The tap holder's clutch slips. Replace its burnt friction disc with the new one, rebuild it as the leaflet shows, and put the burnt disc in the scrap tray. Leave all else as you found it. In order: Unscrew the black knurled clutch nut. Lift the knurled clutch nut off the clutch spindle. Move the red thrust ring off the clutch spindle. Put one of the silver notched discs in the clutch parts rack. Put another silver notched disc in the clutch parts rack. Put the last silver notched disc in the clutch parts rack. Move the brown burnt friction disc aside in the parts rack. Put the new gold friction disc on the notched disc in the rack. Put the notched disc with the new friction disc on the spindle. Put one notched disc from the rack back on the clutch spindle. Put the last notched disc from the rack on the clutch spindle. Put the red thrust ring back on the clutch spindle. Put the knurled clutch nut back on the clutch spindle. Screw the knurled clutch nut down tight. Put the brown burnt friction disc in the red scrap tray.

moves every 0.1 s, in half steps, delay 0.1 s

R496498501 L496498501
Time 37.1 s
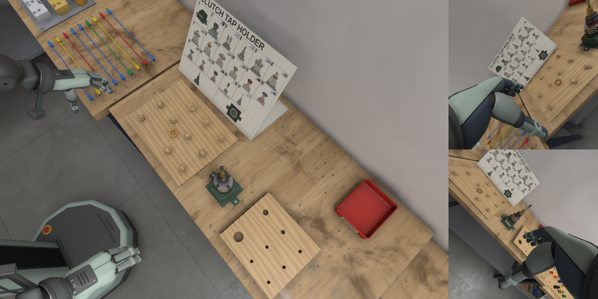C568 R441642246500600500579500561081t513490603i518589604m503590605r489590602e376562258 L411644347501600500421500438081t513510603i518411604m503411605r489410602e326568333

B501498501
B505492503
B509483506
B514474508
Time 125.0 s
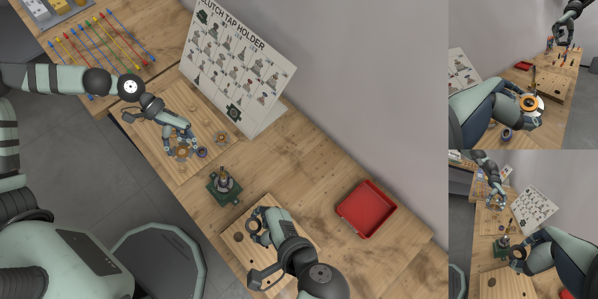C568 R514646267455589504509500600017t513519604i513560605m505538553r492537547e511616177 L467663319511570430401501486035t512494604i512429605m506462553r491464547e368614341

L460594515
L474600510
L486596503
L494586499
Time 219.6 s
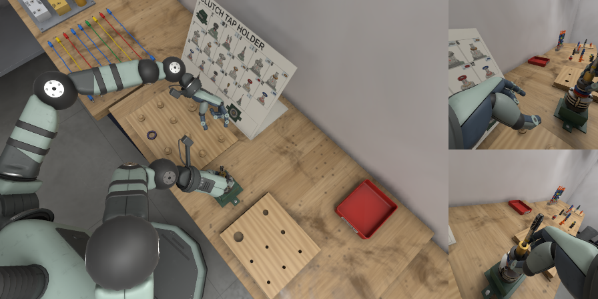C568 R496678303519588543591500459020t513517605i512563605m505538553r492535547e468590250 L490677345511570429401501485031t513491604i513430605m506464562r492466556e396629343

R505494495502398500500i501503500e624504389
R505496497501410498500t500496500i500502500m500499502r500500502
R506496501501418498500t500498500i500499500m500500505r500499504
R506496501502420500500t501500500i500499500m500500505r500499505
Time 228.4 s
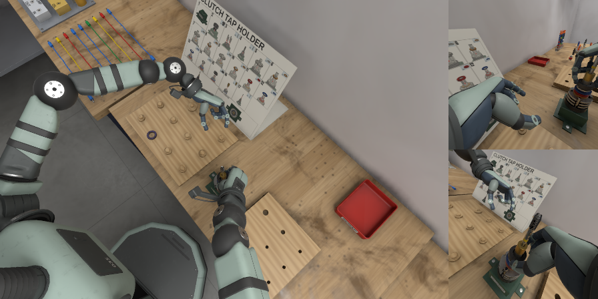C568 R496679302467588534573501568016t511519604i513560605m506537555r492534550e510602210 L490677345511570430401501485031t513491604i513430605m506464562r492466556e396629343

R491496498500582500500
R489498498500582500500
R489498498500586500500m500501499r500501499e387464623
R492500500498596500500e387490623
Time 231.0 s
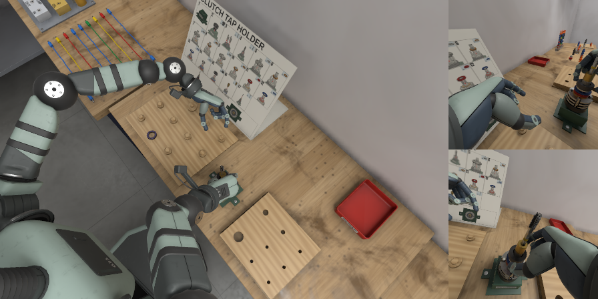C568 R496678303485588545595501531025t512514604i513565605m505538553r491535547e492589228 L490677345511570430401501485031t513491604i513430605m506464562r492466556e396629343

R507496503501420498500m500500505r501499504
R507498503500414498500m500500505r501499505
R505500505500400498500m500500504r500499505e547562464
R502500508500386500500m500499504
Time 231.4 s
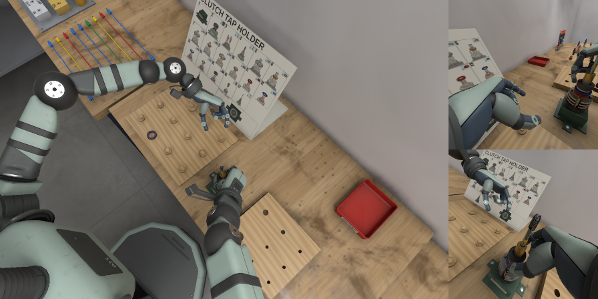C568 R496678303463588529561500579025t513514604i513565605m505537558r492534551e512604208 L490677344511570430401501485031t513491604i513430605m506464562r492466556e396629343

R500500508500380500500r500500502
R500502508500382500500
R496502507500390500500
R493500506502402500500
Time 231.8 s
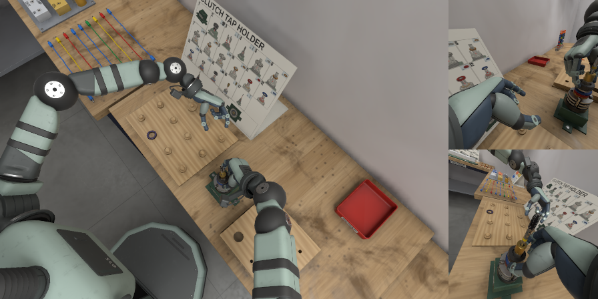C568 R497679303453588492482500598024t513514604i513565605m505536562r492534555e516611216 L490677345511570430401501485031t513491604i513430605m506464562r492466556e396629343

R492500502502424500500
R494500499500450500500
R495500497498474500500
hold
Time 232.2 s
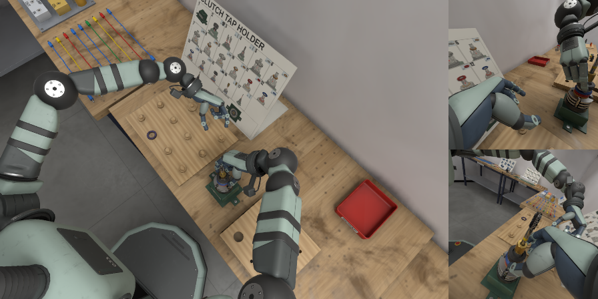C568 R497679304465588469432499573024t513514604i513565605m505536562r492534555e513614234 L490677345511570429401501485031t513491604i513430605m506464562r492466556e396629343

R500498498
R500498498
Rt500502500i500497500
R498498499500502500500t500505500i500495500
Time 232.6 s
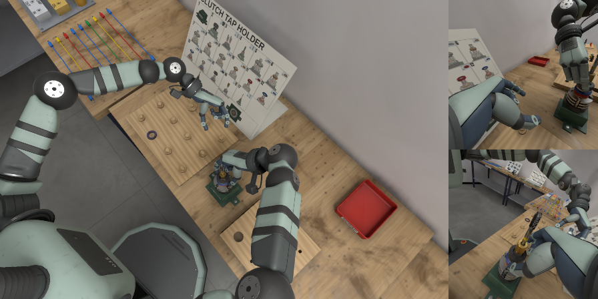C568 R497679304466588467429499571024t513514604i513564605m505536562r492534555e512614236 L490677345511570430401501485031t513491604i513430605m506464562r492466556e396629343

R498498499500504500500i500495500
R500498498500506500500t500504500i500497500
R500498498500510498500t500499500
R499498496501520498500t501507499i501490498m500500499r500500499
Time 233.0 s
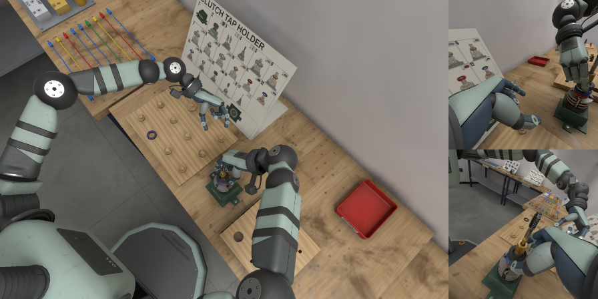C568 R497679304465588468432500573019t513517604i513562606m505536562r492534555e513614235 L490677345511570430401501485031t513491604i513430605m506464562r492466556e396629343

R501498496502536500500t501515497i502483496m500500497r500500497
R503498493500562502500t502520495i503480494
R502496491500586500500i502481494m500500497
R502496489500604500500t502520494i502480493m500500497r500500498e512490394
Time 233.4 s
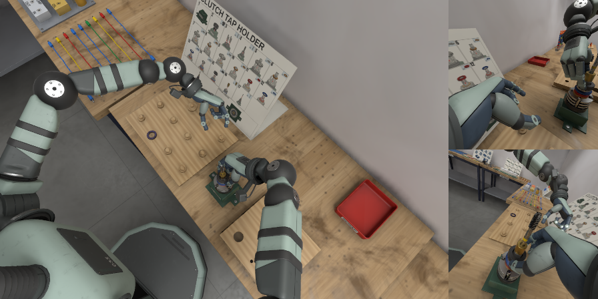C568 R497679304456588482461500592016t512519604i514559606m506536560r492534553e515612226 L490677345511570429401501485031t513491604i513430605m506464562r492466556e396629343

R499494488500612500500r500500498e503492407
R497494488500616500500t503520495m500500497r500500498
R496494491500612500500r500500498
R494494493500600500500e472458519
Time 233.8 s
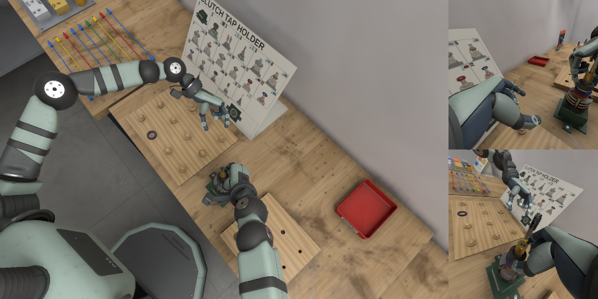C568 R496679303456588518540501592016t511520604i513559605m506536556r492534550e515609207 L490677345511570430401501485031t513491604i513430605m506464562r492466556e396629343

R493496496500588500500m500500498r500501498e459448555
R493496497500580500500
R491496498500580500500
R491498498500580500500t504520494i502480494m500501499r500501499e393442622
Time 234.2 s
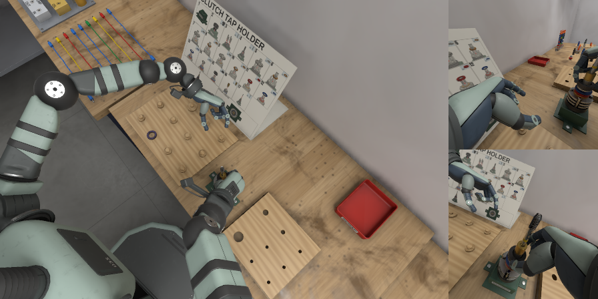C568 R496679302476588540587501550016t511519604i513559605m506536554r492535548e506598216 L490677345511570430401501485031t513491604i513430605m506464562r492466556e396629343

R489500498500586500500e388466625
R492500500498598500500e380488627
R492500500498608500500e380508619
R492502500500608500500e384522601
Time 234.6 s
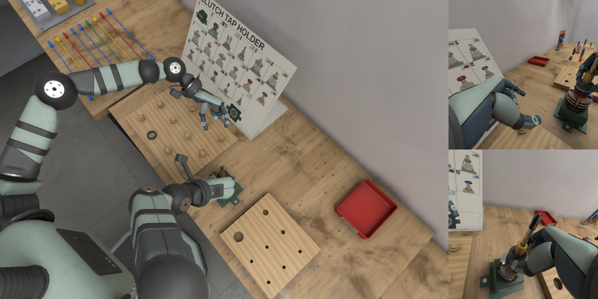C568 R496678303506588546599500486017t512519604i513559605m506537553r492536548e482589240 L490677345511570430401501485031t513491604i513430605m506464562r492466556e396629343

R492502502500596500500
R494502501500572502500e457542563
R496502499499548502500
R498502499499524502500
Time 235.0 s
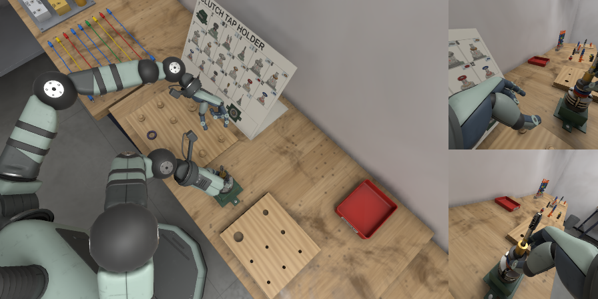C568 R496678303533588535573500431017t512519604i512559605m506537553r492536548e464594257 L490677345511570429401501485031t513491604i513430605m506464562r492466556e396629343

hold
hold
hold
R501502498t502512497i501488497
R501502498500496502500t500502500i500498500
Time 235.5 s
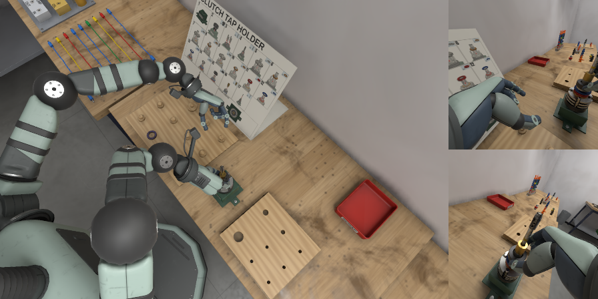C568 R496678303534588532568500427017t512519604i512559605m506537553r492536548e463597260 L490677345511570430401501485031t513491604i513430605m506464562r492466556e396629343

R501500498500486502500t500499500i500501500
R501500496500472500500e508482480
R505500495502444500500i500501500
R507498494502418500500t500499500
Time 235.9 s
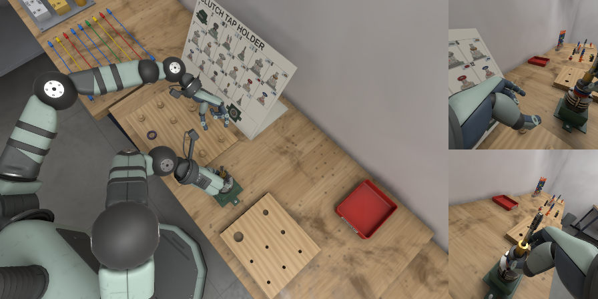C568 R496678303529588537579500438020t513517604i512562606m506537553r492536548e465592255 L490677345511570429401501485031t513491604i513430605m506464562r492466556e396629343

R506496492500398500500t500496500i501503500
R506496492500390500500t499496500
R505496495502398500500i500503500m500500501r500500501
R506496499502410500500t500499500i500501500m500499505r500499504
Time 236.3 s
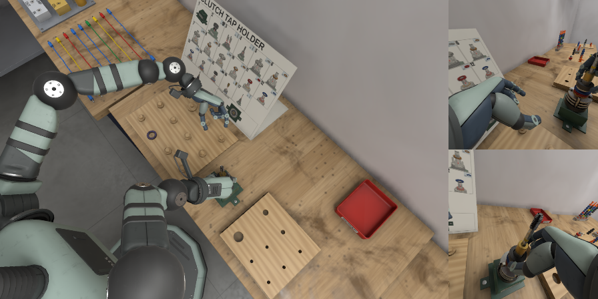C568 R496678303501589546600500497024t512514604i513564606m506537553r492536548e478587240 L490677345511570429401501485031t513491604i513430605m506464562r492466556e396629343

R506496501502418500500m500500505r500498505
R506496501502418500500t500501500m500500505r500499505e623578385
R506498501502418500500m500500504r500499504
R507498503500414498500m500500504r500500503
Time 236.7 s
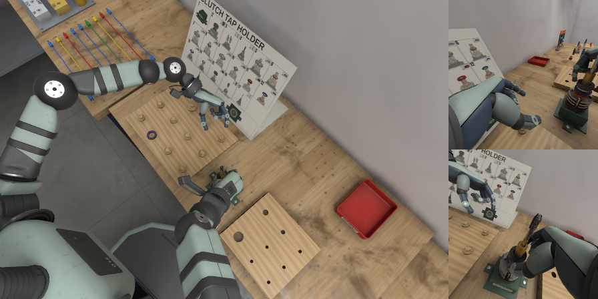C568 R496678303473588538582501557025t512513604i513565606m506537558r492534552e504596216 L490677345511570430401501485031t513491604i513430605m506464562r492466556e396629343

R505500505500402498500e546560467
R502500508500388500500
R500500508502382500500
R500500508502382500500
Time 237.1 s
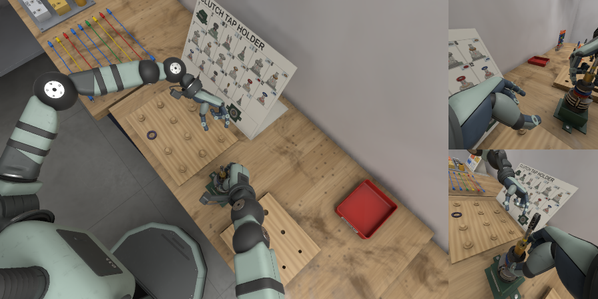C568 R496678303454588512526500597024t512514604i513565606m506537562r492534555e515609207 L490677344511570430401501485031t513491604i513430605m506464562r492466556e396629343

R496502507500388500500
R493502506500400498500
R492500502500424500500
R494498499500450500500
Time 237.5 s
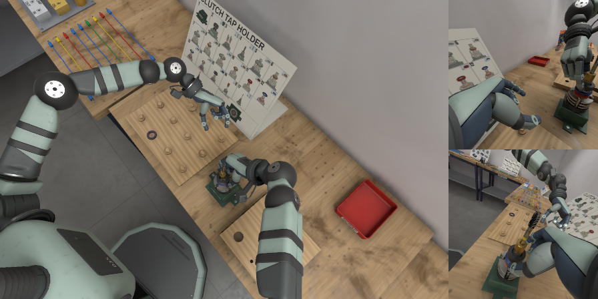C568 R497679304460588476448500585024t512514604i513565606m506537562r492534555e514613228 L490677345511570430401501485031t513491604i513430605m506464562r492466556e396629343

R495498497500476500500
R497500497500492500500
hold
hold
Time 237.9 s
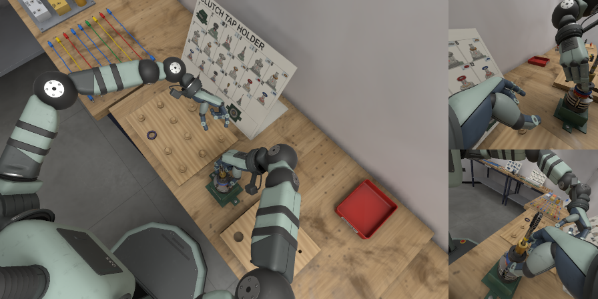C568 R497679303467588467429499571024t512514604i513565606m506537562r492534555e512614236 L490677345511570430401501485031t513491604i513430605m506464562r492466556e396629343

hold
R498498499500502500500t500501500i500499500
R498498499500504500500t500504500i500495500
R498498499500506500500t500505500i500494500
R500498498500508500500t500505500i500494500
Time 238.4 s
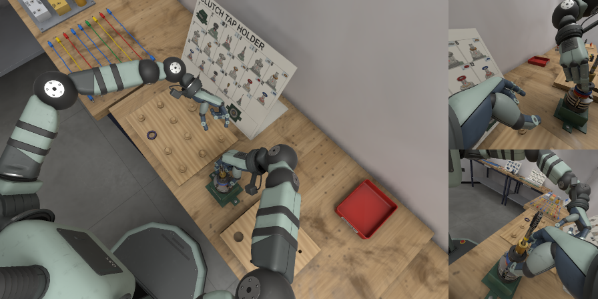C568 R497679304466588468430499572023t512515604i513563606m506537562r492534555e513614235 L490677345511570430401501485031t513491604i513430605m506464562r492466556e396629343

R500498498500518500500t500504500i500499500
R501498496500532500500i500494499
R503496493500558500500t501511498i501487497m500500498r500500498
R502496491500582500500t503518495i503480494m500500497
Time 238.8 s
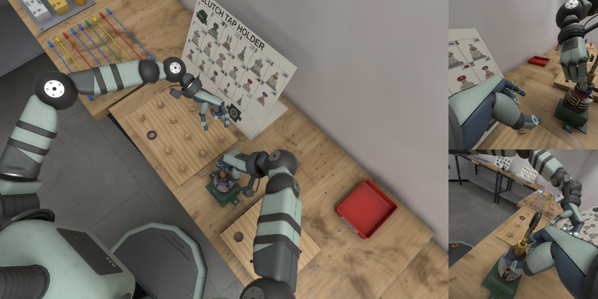C568 R497679304462588472441499580019t512518605i513561606m506537562r492534555e514613231 L490677345511570429401501485031t513491604i513430605m506464562r492466556e396629343

R502496489500600500500t503520494i503479493r500500497
R499496488500612500500t503521494i503478493m500500497e504492404
R497494488500616500500r500500498
R496494491500614500500m500500497r500500498
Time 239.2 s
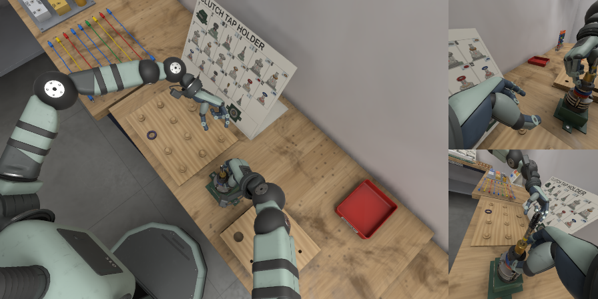C568 R497679303453588503506500600016t512519604i513559605m506537559r492534552e516610210 L490677345511570429401501485031t513491604i513430605m506464562r492466556e396629343

R494494493500602500500r500500498e470460513
R493494496500588500500e462452548
R491494496500580500500t504520494m500500498r500500498
R491496496500580500500
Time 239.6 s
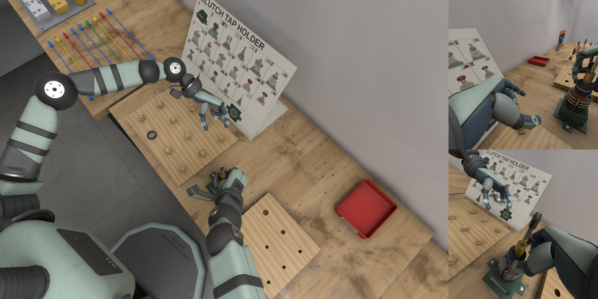C568 R496679302467588534572501569016t511519604i513559605m506537556r492534550e510603210 L490677345511570429401501485031t513491604i513430605m506464562r492466556e396629343

R491498498500582500500e393436622
R489498498500584500500m500500498r500501498e390462625
R490500500498596500500e382484626
R492500500498606500500
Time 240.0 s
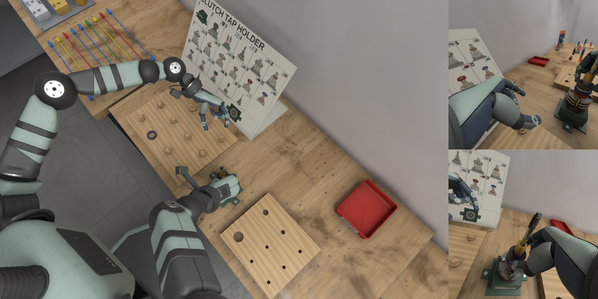C568 R496679302491588546598500517016t511519604i513559605m506537554r492534548e489590233 L490677345511570430401501485031t513491604i513430605m506464562r492466556e396629343

R492500500500608500500e386520603
R492502502500600500500t506521494i503480494m500501499r500501499e407532586
R494502501500578502500e439536566
R496502501500554502500e476536547
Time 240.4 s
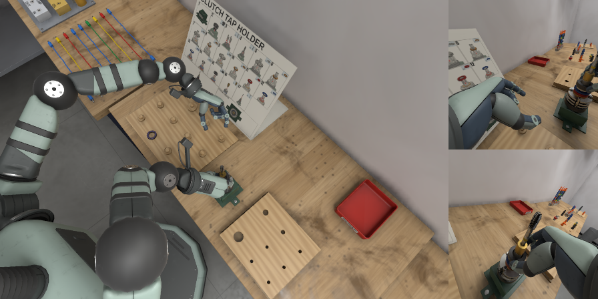C568 R496678303526588540584500446017t511519604i513559605m506537553r492535547e466592254 L490677345511570429401501485031t513491604i513430605m506464562r492466556e396629343

R500502500500528502500
hold
R500500498499502502500
hold
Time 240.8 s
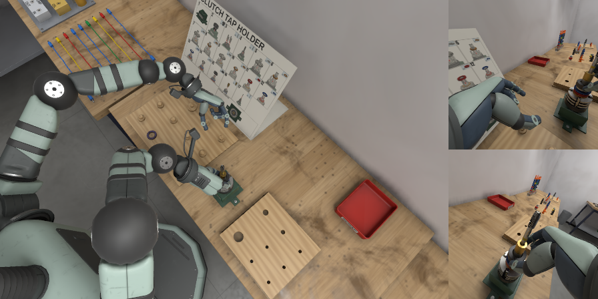C568 R496678303535588533568500427017t512519604i514559606m506538552r492536546e463597260 L490677345511570429401501485031t513491604i513430605m506464562r492466556e396629343

hold
R501500498t503515497i501485496
R501500498500496502500t501504499i500495499
R501500498500486500500t500499500i500501500
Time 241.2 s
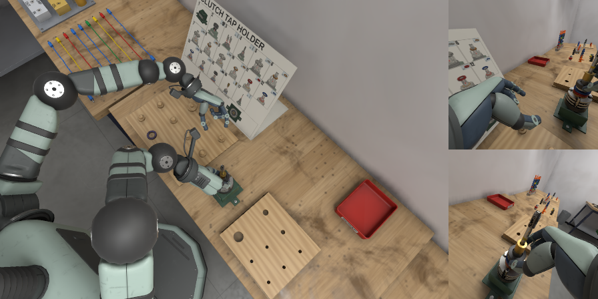C568 R496678303534588532568500427017t512519604i513559606m506538552r492536546e463596260 L490677345511570429401501485031t513491604i513430605m506464562r492466556e396629343

R501500496500472500500e507482478
R505500495502444500500i501501500
R505498495502418500500t500499500
R504496493500398502500t500497500i501503500
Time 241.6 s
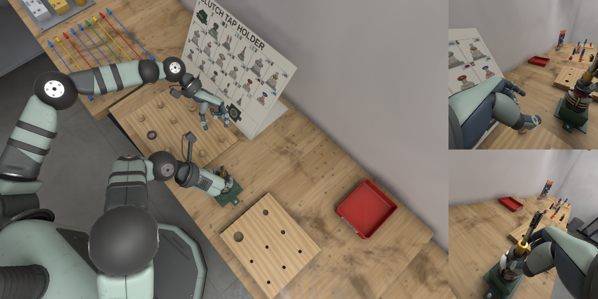C568 R496679303523588541587500451020t513517604i514562606m506538552r492536546e468590251 L490677345511570429401501485031t513491604i513430605m506464562r492466556e396629343

R507496494500390500500t499495500i500504500
R507496496502398500500t500496500
R506496499502412500500t500498500i499501500m500499503r500499503
R506496501502418500500t500501500m500499506r500498505
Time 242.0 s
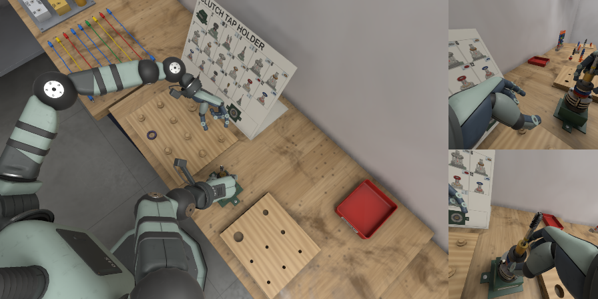C568 R496678303492588546599500516026t512513604i514565606m506538552r492536546e485587234 L490677345511570430401501485031t513491604i513430605m506464562r492466556e396629343

R506496501502418500500t500501500m500499507r500498507
R506498501501420498500m500499506
R507498503500414498500m500500504r500500504
R506500507500400498500
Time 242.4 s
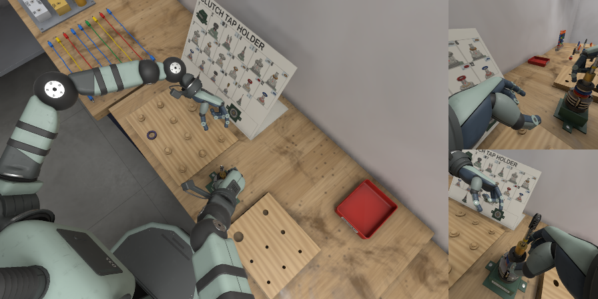C568 R496678303467588534573500568025t512514604i513565606m506536559r492534553e508600211 L490677345511570430401501485031t513491604i513430605m506464562r492466556e396629343

R504500507500388500500
R502502508500382500500i499500500m500500501
R498500509500382500500
R496500507502388500500
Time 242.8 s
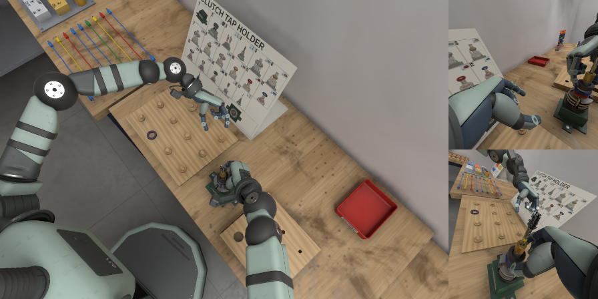C568 R497679303453588502504500600025t512514604i513565606m506537562r492534555e516610211 L490677344511570430401501485031t513491604i513430605m506464562r492466556e396629343

R493500506502402500500
R492502502500424500500
R494500499500448500500
R495500497500476500500
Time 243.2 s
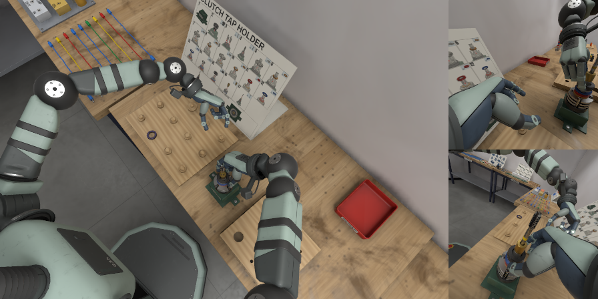C568 R497679304464588470434499575025t512514604i512565606m506536562r492534555e513614234 L490677345511570429401501485031t513491604i513430605m506464562r492466556e396629343

R497498497
hold
hold
Rt500502500i500496500
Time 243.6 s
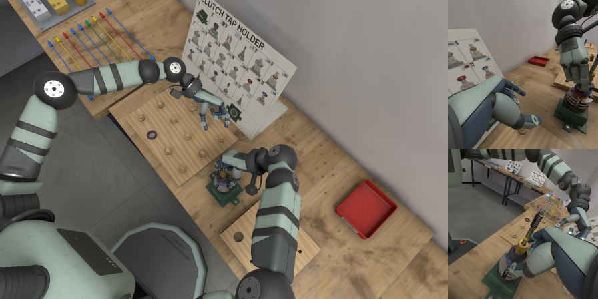C568 R497679303466588468430499571025t512514604i512565606m506536562r492534555e512614235 L490677345511570430401501485031t513491604i513430605m506464562r492466556e396629343

R498498500500502500500t500505500i500493500
R498498499500506500500
R499500496500510500500t500504500i500497499
R501498496500518500500t500501500i500496499
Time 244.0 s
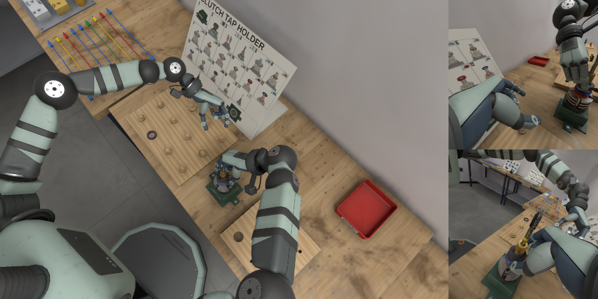C568 R496679304465588468432499573019t512517604i512561606m506536562r492534555e513614235 L490677345511570429401501485031t513491604i513430605m506464562r492466556e396629343

R501498496500532500500t501507499i501488498m500500499
R501498496500558500500t502515496i503481495m500500497r500500498
R502496491500582500500t502520494i503478493
R502496489500602500500m500500497r500500497
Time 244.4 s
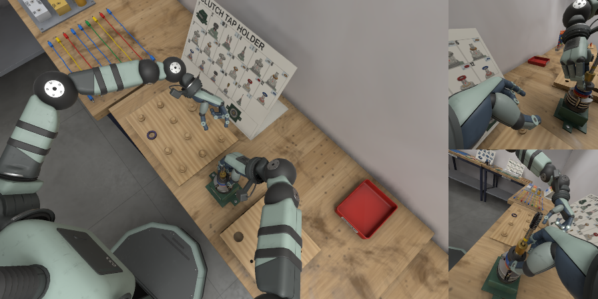C568 R497679304455588484466500594017t512518604i513559605m506537560r492534554e515612221 L490677345511570429401501485031t513491604i513430605m506464562r492466556e396629343

R499496488500612500500t503520494i503479493m500500497
R497494488498616500500t503520495r500500498e492482432
R496494491500614500500m500500497r500500498e479468470
R494494493500602500500e472462513
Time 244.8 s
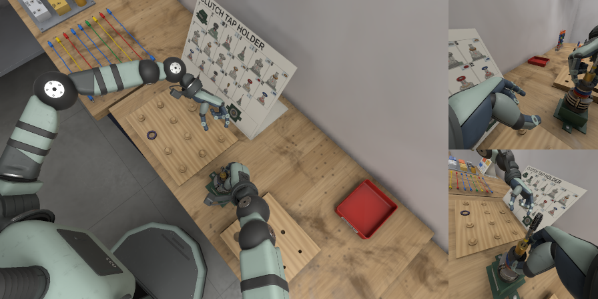C568 R497679303457588521546501589017t511518604i513558605m506537557r492534551e514607206 L490677345511570430401501485031t513491604i513430605m506464562r492466556e396629343

R492494494500590500500m500500497r500500498e460450548
R491496496500582500500
R491496496500580500500t505520495r500500498
R489498498500578500500m500501499r500501498e393438620
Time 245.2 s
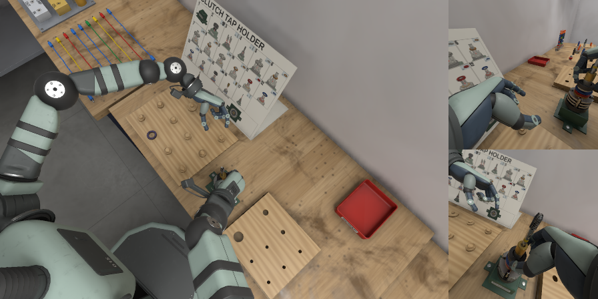C568 R497679302475588540586501551017t511518604i513558605m506537554r492534549e506598215 L490677345511570430401501485031t513491604i513430605m506464562r492466556e396629343

R489498498500584500500e388460625
R489500498498596500500e378482627
R490500500498606500500e381506623
R490500500498606500500r499501499e387522605
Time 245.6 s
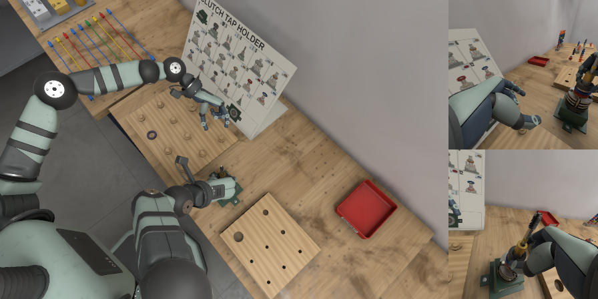C568 R496679302504588547599501490018t512518604i513558605m506538553r492535548e483589239 L490677345511570430401501485031t513491604i513430605m506464562r492466556e396629343

R490502502498600500500e404534588
R492502502498578500500
R494502501500554500500e474536547
R498502500500528500500
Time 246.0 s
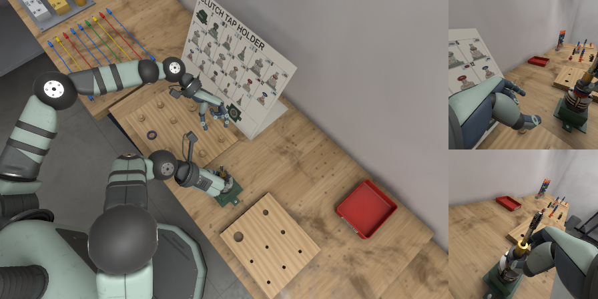C568 R496678303532588535574500432018t512518604i513558605m506538553r491536547e464594257 L490677345511570429401501485031t513491604i513430605m506464562r492466556e396629343

R498502499
hold
hold
R500500498t502515496i502486496
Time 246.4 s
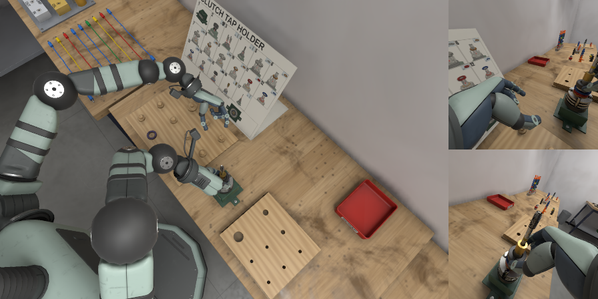C568 R496679303535588532568500427018t513518604i513558605m506538553r491536547e463597260 L490677345511570430401501485031t513491604i513430605m506464562r492466556e396629343

R500500498500496502500t500504499i500496499
R500500498500486502500t500499500i500501500
R501500498500472500500e506482480
R503500495500444500500t500499500
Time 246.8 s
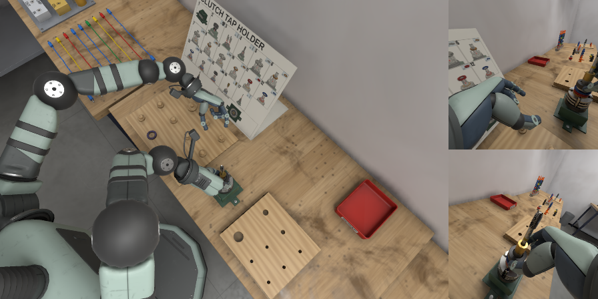C568 R496679303532588535573500432020t513517604i512560605m506538553r491536547e464596259 L490677345511570429401501485031t513491604i513430605m506464562r492466556e396629343

R504498493500418500500t499499500i501500500
R505496495502398500500t499496500i500502500
R507496496502390500500t499495500i500503500
R505496497502400500500t500497500
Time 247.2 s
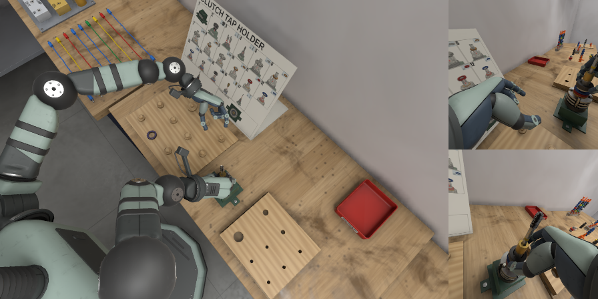C568 R496679303505588546599500488023t513514604i513562605m506538553r491536547e472588246 L490677345511570429401501485031t513491604i513430605m506464562r492466556e396629343

R506496499502412500500i500502500m500500501r500500501e634530386
R506496501502418500500t500501500m500499504r500499503
R508496500500418498500t500501500r500499504
R506496501501418498500m500500505r501498505
